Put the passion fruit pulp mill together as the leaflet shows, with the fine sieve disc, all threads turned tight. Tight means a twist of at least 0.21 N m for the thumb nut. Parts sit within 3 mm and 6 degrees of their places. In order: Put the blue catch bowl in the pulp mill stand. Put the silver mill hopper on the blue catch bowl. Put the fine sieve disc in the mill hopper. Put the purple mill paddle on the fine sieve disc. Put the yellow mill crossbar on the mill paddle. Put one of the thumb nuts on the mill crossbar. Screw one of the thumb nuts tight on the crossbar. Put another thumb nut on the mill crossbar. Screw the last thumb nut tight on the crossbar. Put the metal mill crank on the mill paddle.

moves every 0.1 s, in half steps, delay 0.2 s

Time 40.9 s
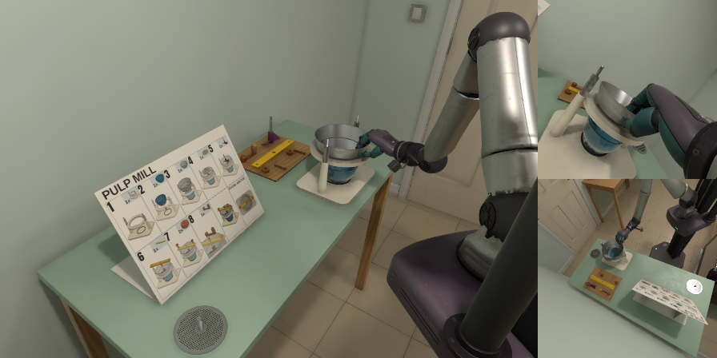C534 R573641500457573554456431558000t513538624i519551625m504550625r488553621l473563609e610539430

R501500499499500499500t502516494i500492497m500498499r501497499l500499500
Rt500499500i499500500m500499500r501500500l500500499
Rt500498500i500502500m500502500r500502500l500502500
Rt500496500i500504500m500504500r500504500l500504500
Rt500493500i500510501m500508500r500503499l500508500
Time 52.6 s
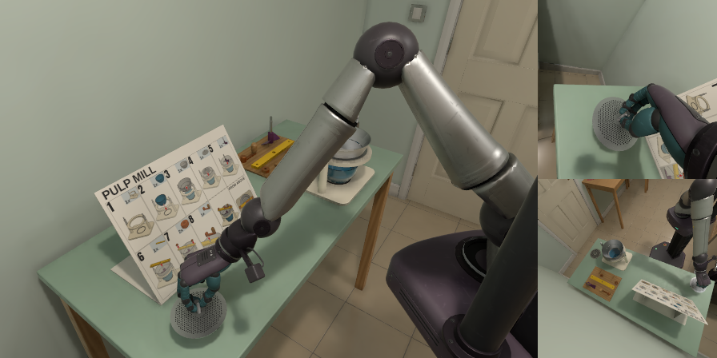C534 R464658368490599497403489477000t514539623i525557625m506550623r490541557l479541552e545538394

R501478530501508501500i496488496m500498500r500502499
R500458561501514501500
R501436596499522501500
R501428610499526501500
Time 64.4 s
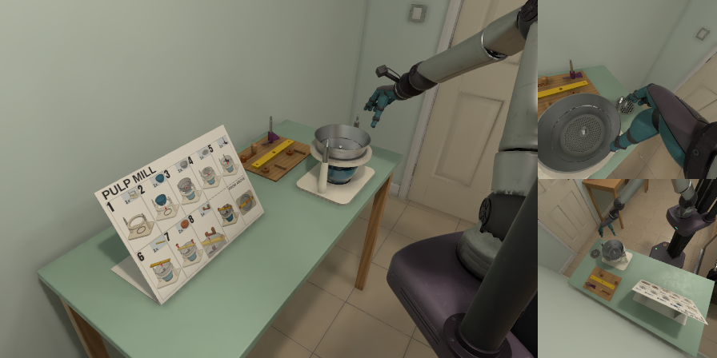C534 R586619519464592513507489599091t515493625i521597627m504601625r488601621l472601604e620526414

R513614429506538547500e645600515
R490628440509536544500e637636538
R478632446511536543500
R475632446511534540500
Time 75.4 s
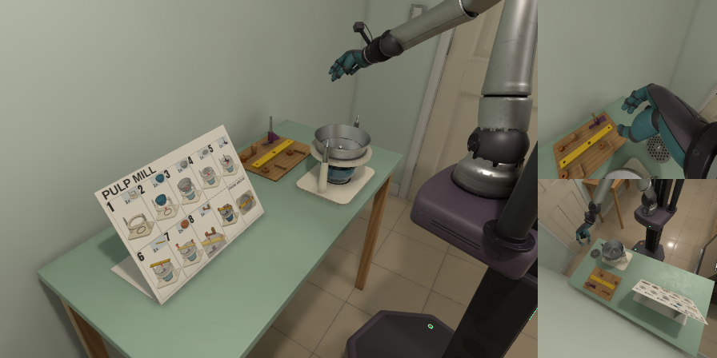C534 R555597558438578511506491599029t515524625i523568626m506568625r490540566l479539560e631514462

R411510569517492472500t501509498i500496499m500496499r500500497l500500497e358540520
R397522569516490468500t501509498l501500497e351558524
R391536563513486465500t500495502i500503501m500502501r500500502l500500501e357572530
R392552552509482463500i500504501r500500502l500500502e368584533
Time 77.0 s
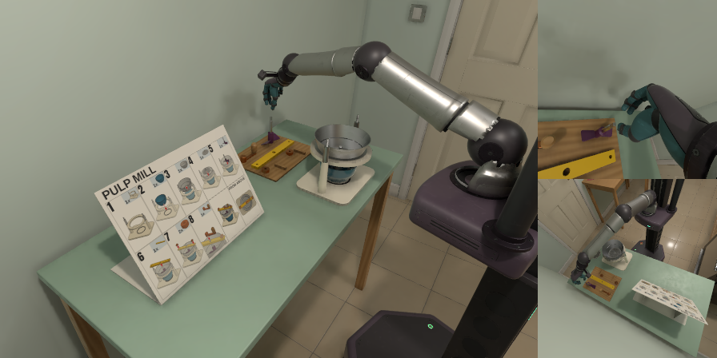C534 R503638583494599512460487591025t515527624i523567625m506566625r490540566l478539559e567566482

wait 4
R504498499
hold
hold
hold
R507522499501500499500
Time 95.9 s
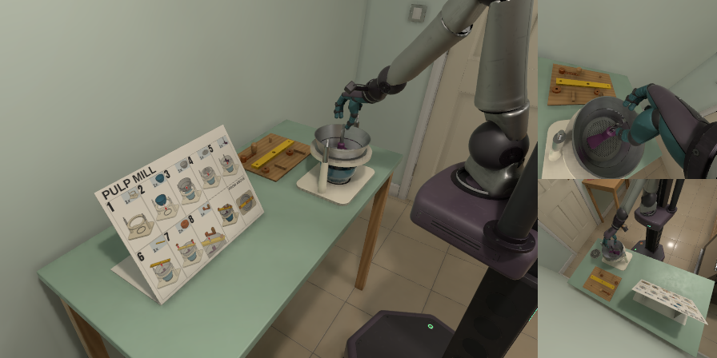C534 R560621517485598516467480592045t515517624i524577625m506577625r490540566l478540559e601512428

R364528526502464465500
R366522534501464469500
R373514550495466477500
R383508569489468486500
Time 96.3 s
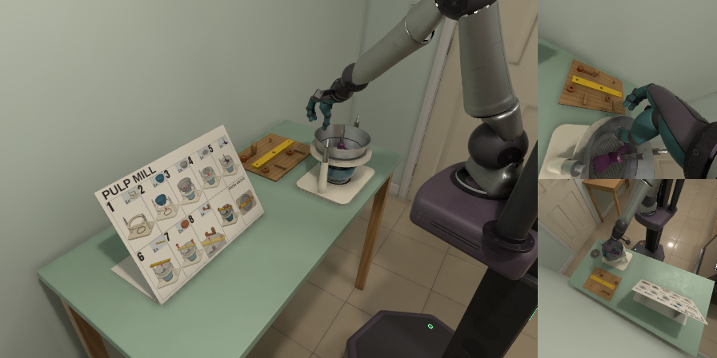C534 R538625520504598518446487583046t515516624i524577625m506577625r490540566l478540559e586519431

R399502592483470497500
R419504609480474505500
R443524614481476512500
R461552610483480517500
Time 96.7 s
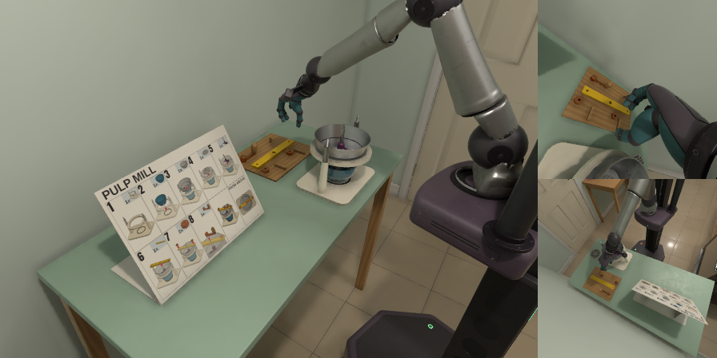C534 R517628530513598514430498572046t515516624i524577625m506577625r490540566l478540559e582526451

R477580600487482518500
R484598590490484518500
R490608571494488514500
R495608549497492511500
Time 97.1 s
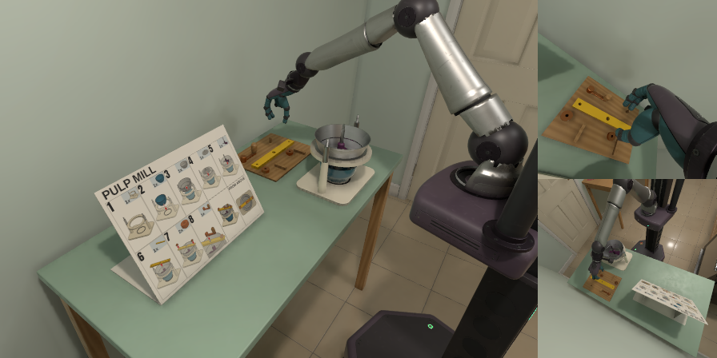C534 R508635548505600505422501562046t515516624i524577625m506577625r490540566l478540559e586538478

R498594524
R501572510
R501544501
R501524499
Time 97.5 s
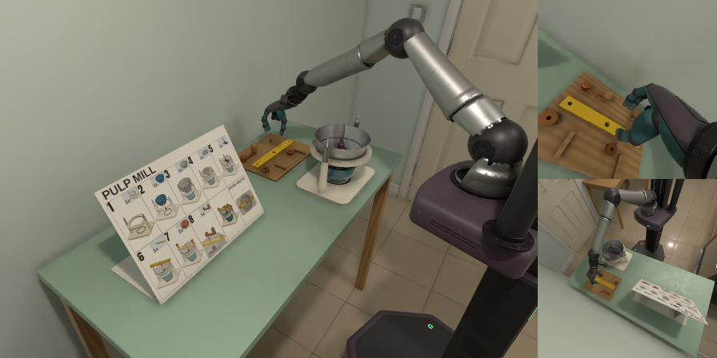C534 R506653557498600502418498557046t515516624i524577625m506577625r490540566l478540559e588554494

R501512499
hold
hold
hold
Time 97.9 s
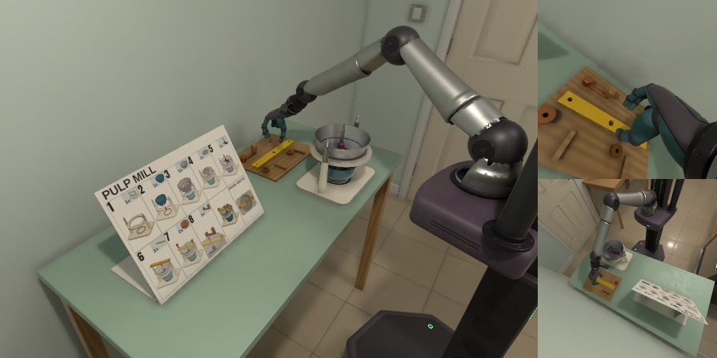C534 R506659558498600502418497557046t515516624i524577625m506577625r490540566l478540559e587558496

R503520497
R503544497499500501500
R504564499
R503566500
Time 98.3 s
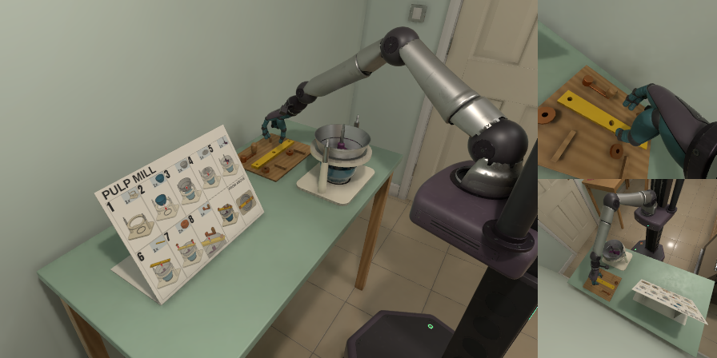C534 R506661558498600502418497557046t515516624i524577625m506577625r490540566l478540559e587559496

R503554500501500501500
R501540499
R503526497
R501516499
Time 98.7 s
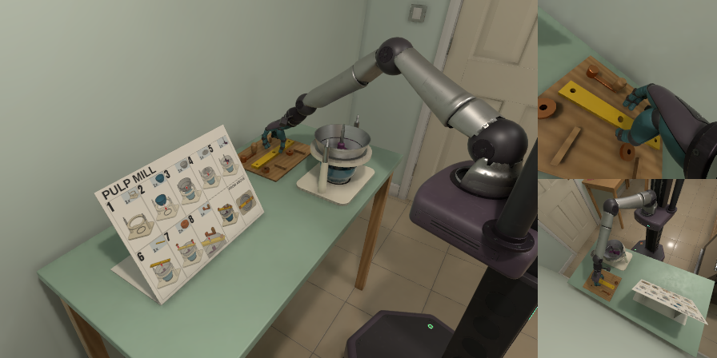C534 R506672558497600502418496557046t515516624i524577625m506577625r490540566l478540559e586567499

hold
hold
hold
Rt500505500i500495500m500495500
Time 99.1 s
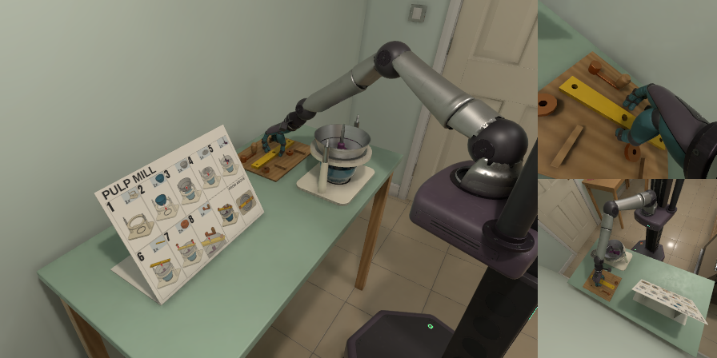C534 R506674558497600502418496557046t515516624i524577625m506577625r490540566l478540559e586568499

hold
Rt500505500i500495500m500495500
Rt500504500i500495500m500495500
Rt500504500i500495500m500495500
Rt500504500i500495500m500495500
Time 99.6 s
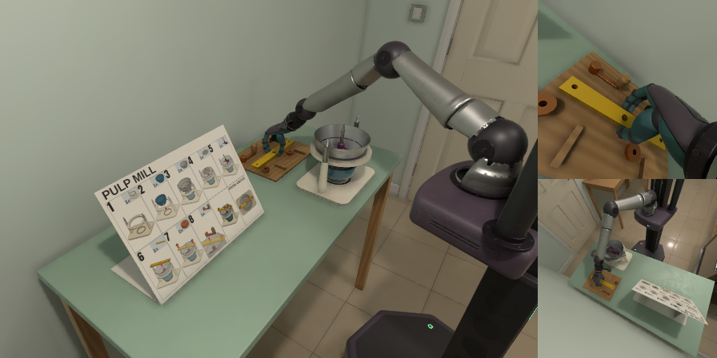C534 R506674558497600502418496557036t515521624i524572625m506572625r490540566l478540559e586568499

Rt500504500i500495500m500495500
Rt500504499i500498499m500498499
Rt501513497i499495498m500495498r500501498l501500498
Rt502522494i499491497m499492496r500500497
R503496500t502523493i499489497m499490496l501500497
R503484500t502523493i499488497m499489496r500500497
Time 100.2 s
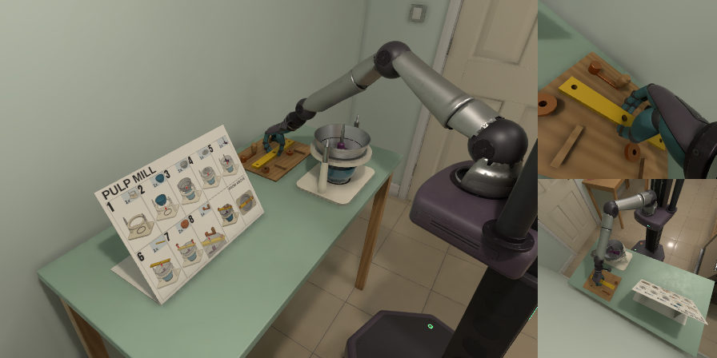C534 R506674558497600502418496557028t515525624i524567625m507567625r490540565l479540558e586568499

R503468500r500500497l501500498
R501446499l500500498
R503432497r500500497l500500498
R501432499
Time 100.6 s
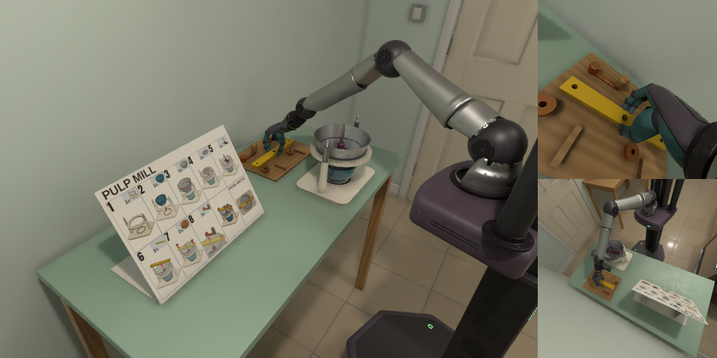C534 R506673558497600502418496557027t515525624i524567625m506567625r490540562l479540556e586567499

R503442500r500501497l500501498
R503460500
R503474500
Rr500501499l500501498
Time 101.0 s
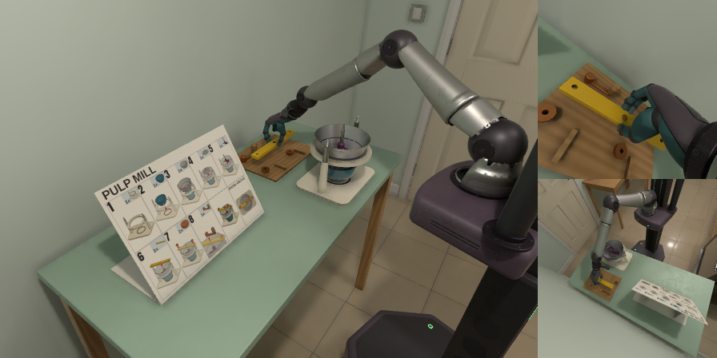C534 R506662558497600502418496557026t515525624i524567625m506567625r490540559l478540554e587560497

R501494499
hold
Rr500501499
hold
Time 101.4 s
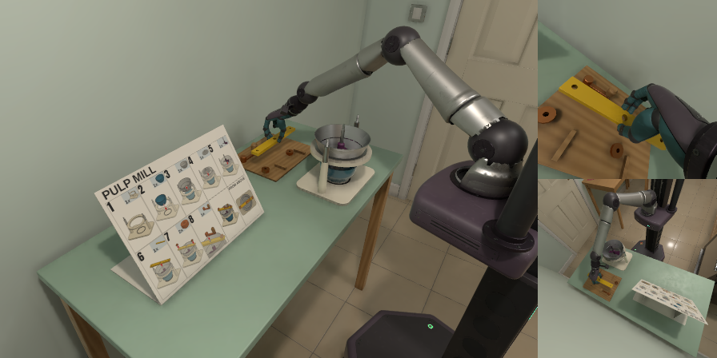C534 R506659558497600502418496557026t515525624i524567625m506567625r490541557l478542551e588558496

hold
R514472492r499501499
R529444481
R550414466
R567404452499500499500
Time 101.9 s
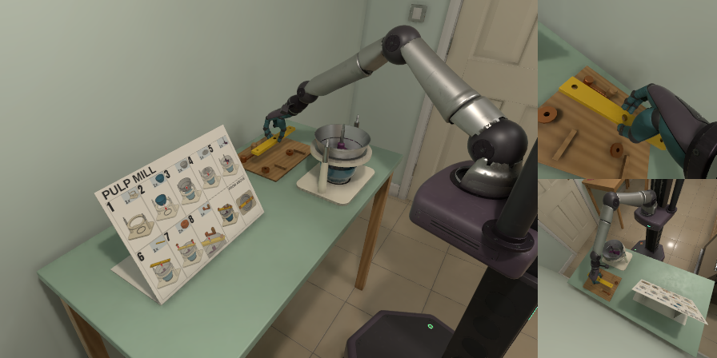C534 R508656557497600502418496557026t515525624i524567625m506567625r490542556l478542551e590555495

R583406439
R592414434
R599422430
R599424430497500500500
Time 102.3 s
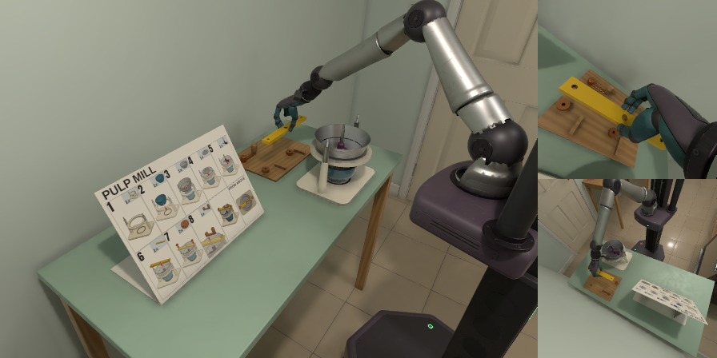C534 R518642549497600502418496557026t515525624i524567625m506567625r489543556l478542551e597542490

R600424428
R600424428
R600424428499500499500
R600424428
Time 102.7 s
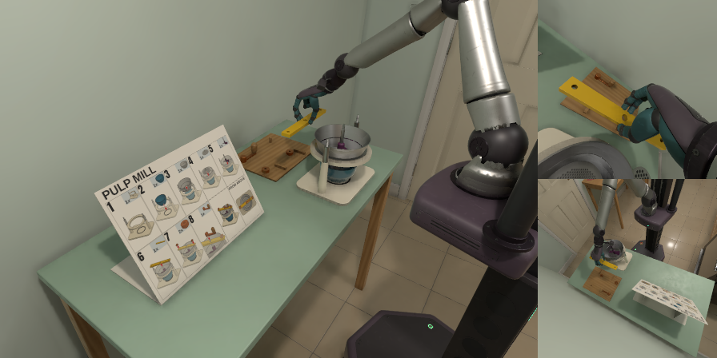C534 R534629538497600501418496558026t515525624i524567625m506567625r489543556l478542551e612526479

R599422430
R597426431497500497500
R587452438
R570484449
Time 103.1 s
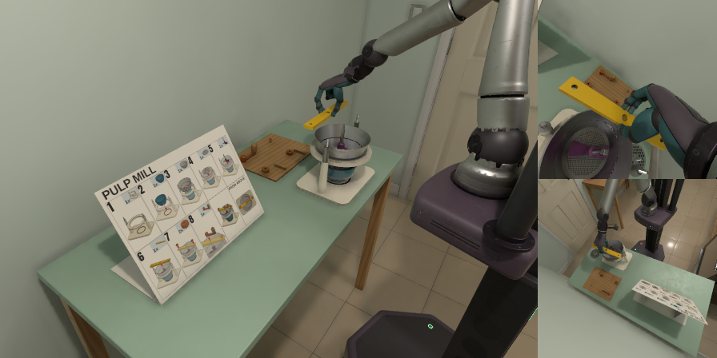C534 R551617526497600502418497558026t515525624i524567625m506567625r489543556l478542551e627515464

R543518467
R523536483
R509534494
R503524500
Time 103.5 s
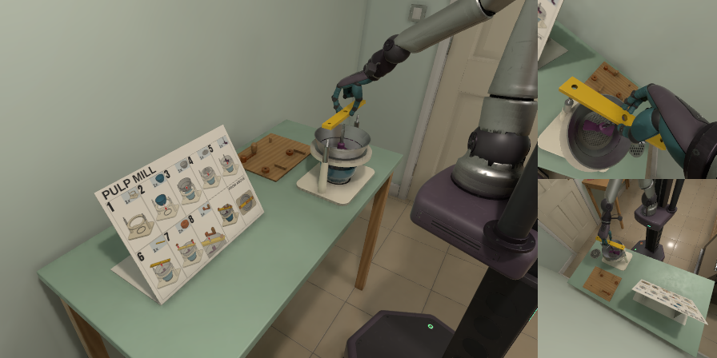C534 R562614518498600501418498558026t515525624i524567625m506567625r489543556l478542551e634511451

hold
hold
hold
R501498499
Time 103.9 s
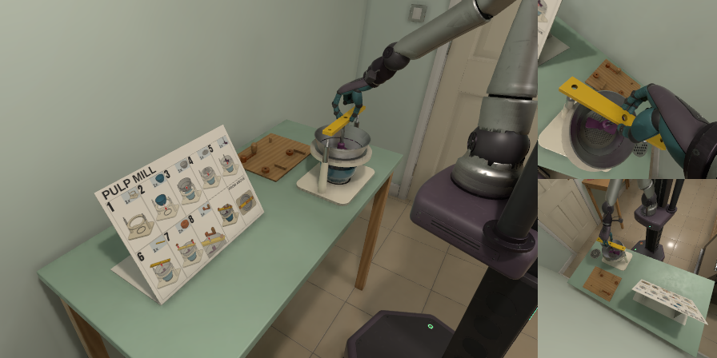C534 R562619518498600500418499558026t515525624i524567625m506567625r489543556l478542551e635512454

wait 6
R500508497499502501500
R499518499
R497524500
R499520501
R501514499
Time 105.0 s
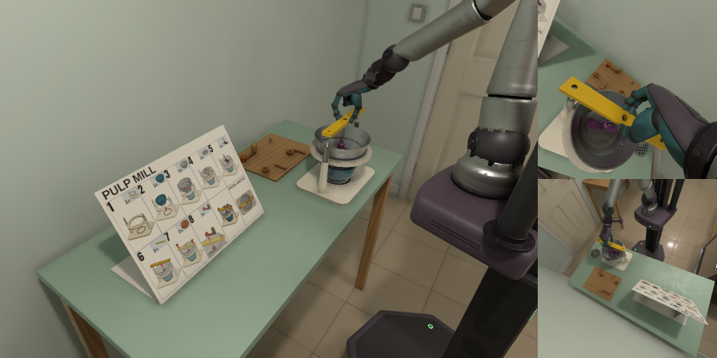C534 R562621518498600500419498558026t515525624i524567625m506567625r489543556l478542551e635513457

R501506496
R503502494
R504502496
R506502500
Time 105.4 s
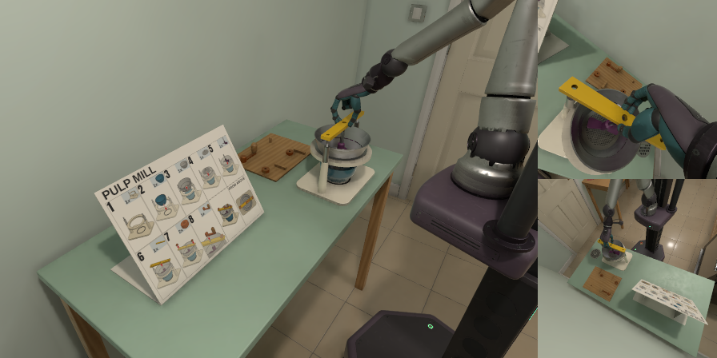C534 R562623518498600500419498558026t515525624i524567625m506567625r489543556l478542551e634513458

hold
R501500501
R499502501
R499504499
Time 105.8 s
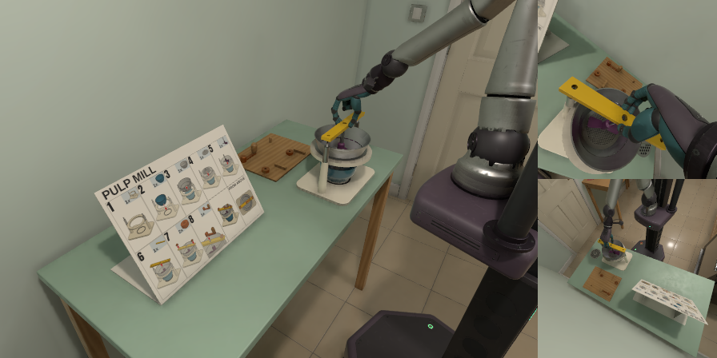C534 R562624518498600500419498558026t515525624i524567625m506567625r489543556l478542551e635513459

R500508497
R503506497
R503504497
hold
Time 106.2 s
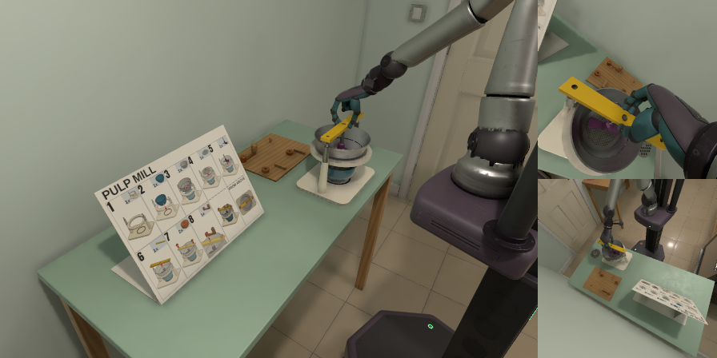C534 R562625518498600500419498558026t515525624i524567625m506567625r489543556l478542551e634514459

R503500497
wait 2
R501508499
R501520499
R501526499
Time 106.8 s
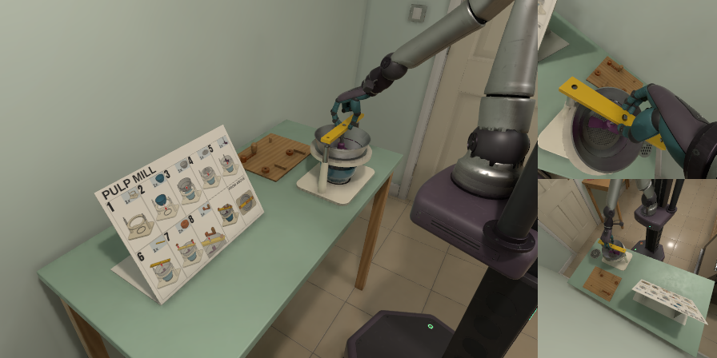C534 R562625518498600500419498558026t515525624i524567625m506567625r489543556l478542551e634514460

R501522499
R501514499
R501508499
hold
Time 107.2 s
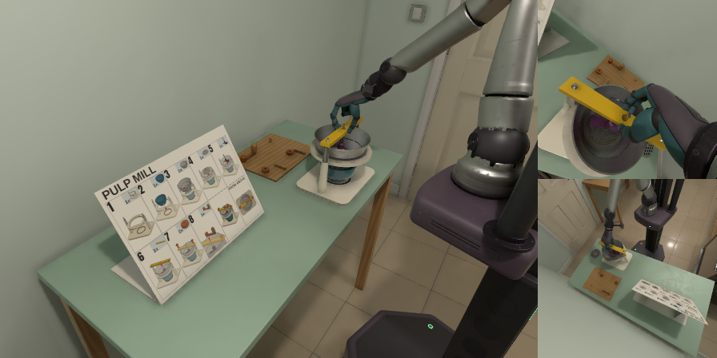C534 R562629518498600499419499558026t515525624i524567625m506567625r489543556l478542551e634515463

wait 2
Rt501512497i499494498m500495498
Rt500499500i500499500m500499500
Rt500498500i500502500m500502500
Rt500497500i500504500m500504500
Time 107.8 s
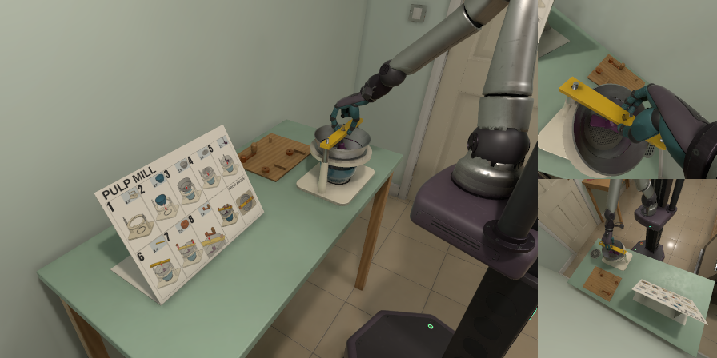C534 R562630518498600500419498558027t515525624i524567625m506567625r489543556l478542551e634516464

Rt500494500i500509500m500509500r500499502l500499501
R501500499t500494500r501497503l500500503
Rt500496500r500498506l500499503
Rr500499504l501498506
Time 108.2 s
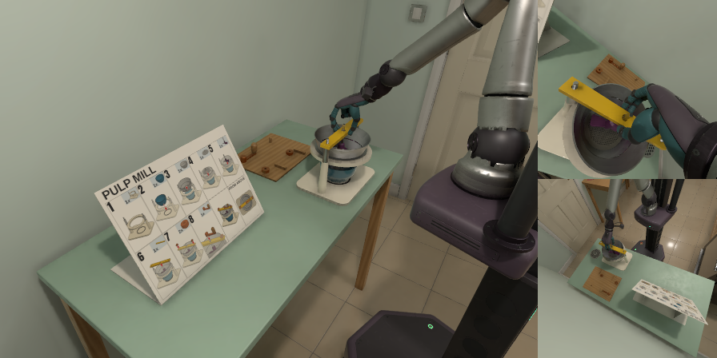C534 R562630518498600500419498558035t515521624i524571625m506572625r489542556l478542551e634516464

Rr500500503
Rr500500502l500500503
Rr500500502l501500502
Rr500500502
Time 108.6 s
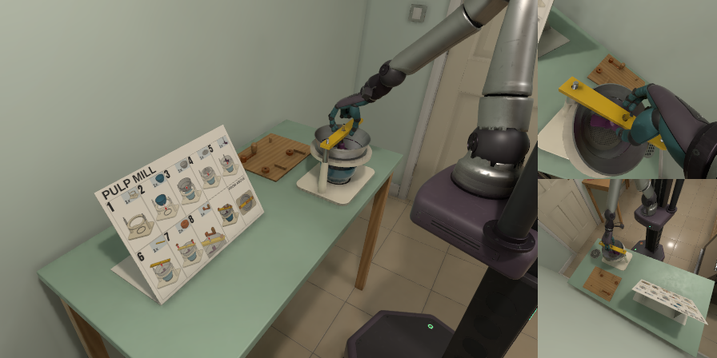C534 R562630518498600500419498558044t515517624i524576625m506577625r490540562l478539558e634516464

Rr500500502l501500501
Rr500500502l500500501
R501494499t500504500i500496500m500496500r500500502
R501476499t501507500i499497500m500497500r500500501
R500452500501500501500t500503500i500497500m500497500
R494432508504498507500t501508499i500496500m500497500l500500499
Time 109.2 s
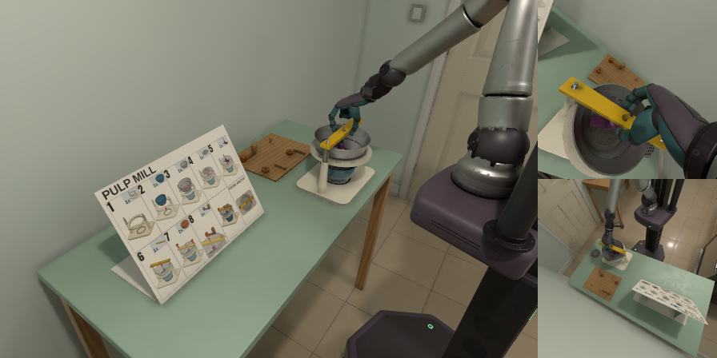C534 R562630518498600500419498558041t515519624i524575625m506575625r490540566l479539560e634516464

R484428518507496513500t500499500i500499500m500499500l501500500
R465450542517492526500
R448474564525488540500
R432492577532484550500i500501500
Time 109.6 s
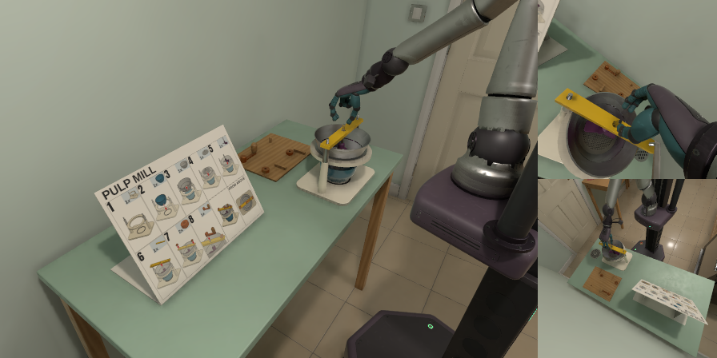C534 R559619521491600504418491556034t515523624i524572625m506572625r490540566l479539559e639514460

R424496579533482554500
R408496569529482547500e574656654
R390498556518482530500e502620620
R373506536510480513500
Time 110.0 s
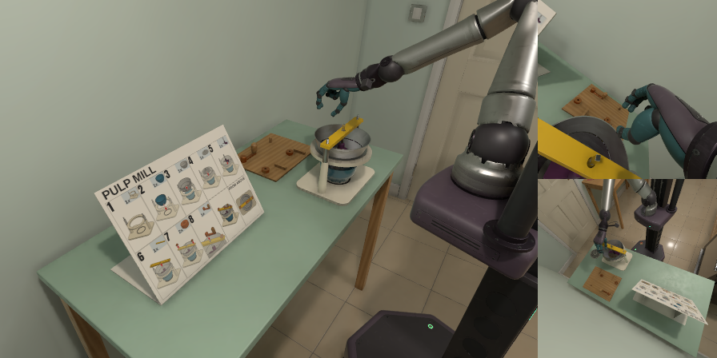C534 R547618532466593517419463546036t515521624i524573625m506572625r490540566l479539559e654529480

R365518516503478500500
R371540496497478489500
R383562480493478473500
R399582467491478462500
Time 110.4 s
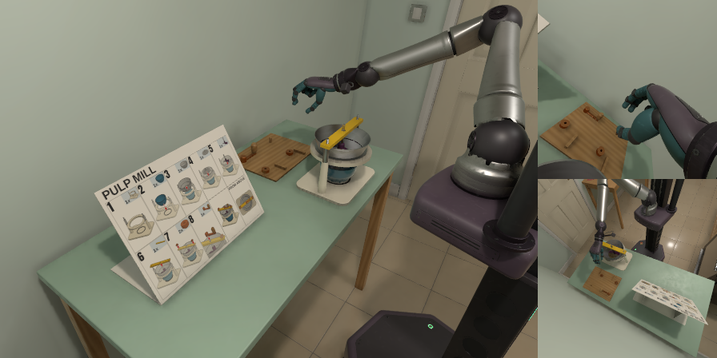C534 R526619539457589517418454534037t515521624i524573625m506572625r490540566l479539559e649545497

R412592457491480456500
R420598452489480455500
R424602451489482455500
R433604456492482460500
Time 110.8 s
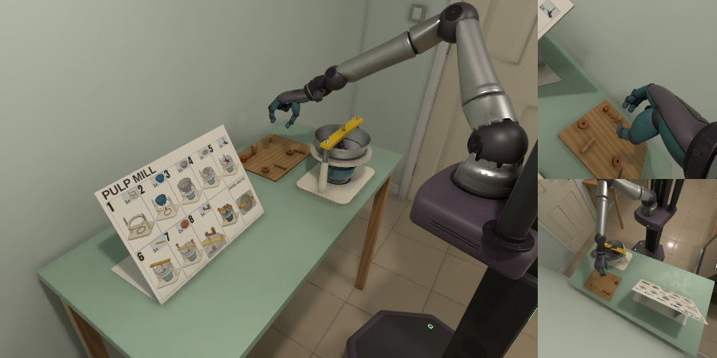C534 R508636532478597506405478523037t515521624i524573625m506572625r490540566l479539559e615544498

R450606465495484469500
R469596477498486480500
R486578488499490490500
R497554497
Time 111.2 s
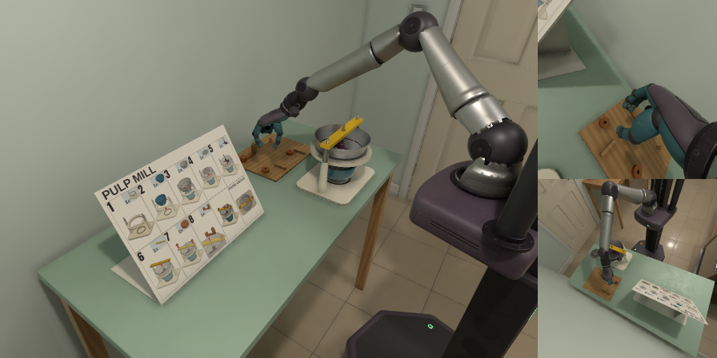C534 R499654526499600500401499514037t515521624i524573625m506572625r490540566l479539559e594552495

R503532500
R503516500500498500500
hold
hold
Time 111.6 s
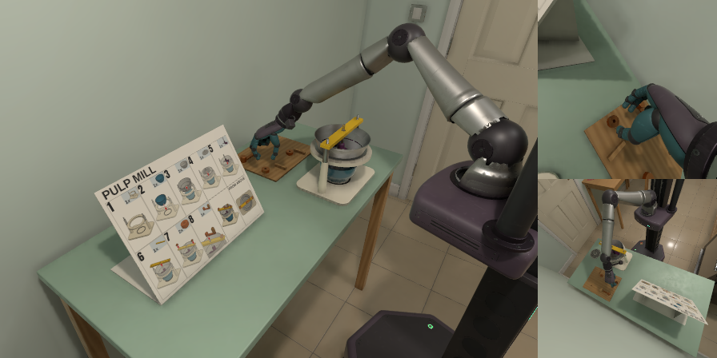C534 R498662526500600500401500511037t515521624i524573625m506572625r490540566l479539559e591557497

hold
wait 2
R503518500
R503538500500502503500
R503554500
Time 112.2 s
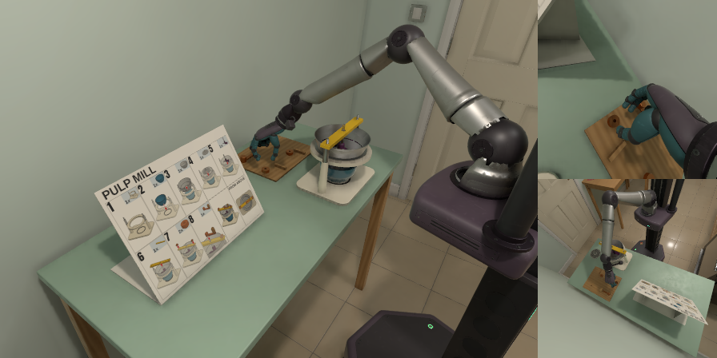C534 R498662526500600500401500511037t515521624i524573625m506572625r490540566l479539559e591557497

R503552500
R503542500
R503532497
R501520499
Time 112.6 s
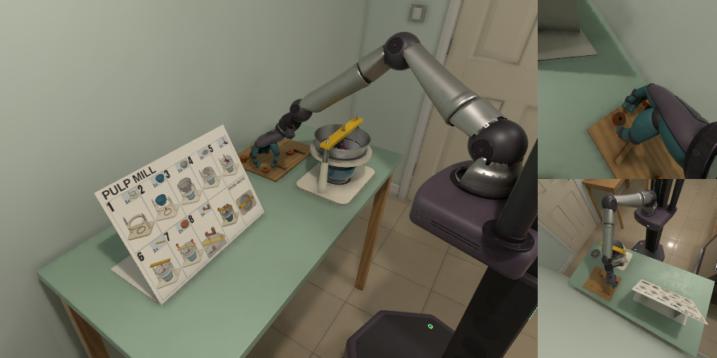C534 R498670526499600500401499512037t515521624i524573625m506572625r490540566l479539559e590562500

R501512499
hold
hold
hold
